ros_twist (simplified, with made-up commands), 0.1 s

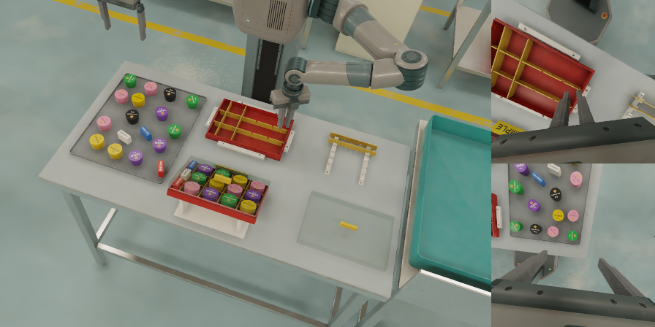R 415 -437 234, 0 0 -100, 0 -100 0, 128. L 461 199 68, 1 -1 -100, -60 80 -1, 17. Base. Camera 1521 318 1277, -57 -13 -81, -33 94 8

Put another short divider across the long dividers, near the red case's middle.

right_twist: {linear: {x: 0.000, y: 0.000, z: 0.000}, angular: {x: 0.00, y: 0.00, z: 0.00}}
right_gripper: {position: 0.128}
left_twist: {linear: {x: -0.045, y: 0.296, z: 0.002}, angular: {x: -0.02, y: -0.01, z: 1.03}}
left_gripper: {position: 0.017}
cmd_vel: {linear: {x: 0.000, y: 0.000}, angular: {z: 0.00}}
